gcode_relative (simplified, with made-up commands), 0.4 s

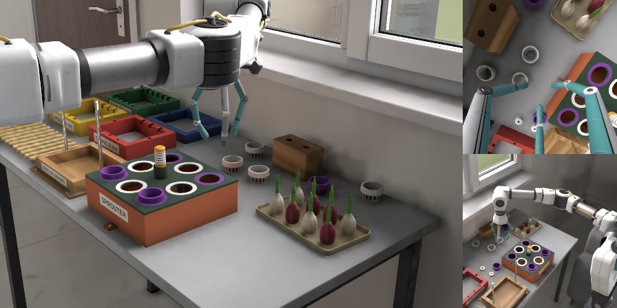R 679 24 111, -2 0 -100, -100 -2 2, 58, tips 0 -36 199, 30 18 199, -31 17 200. Base. Camera -128 -1004 605, 59 72 -38, 78 -63 0

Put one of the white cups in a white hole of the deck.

G91 G1 X38.8 Y16.1 Z-28.7 A0.0 B0.0 C0.0 S58.1
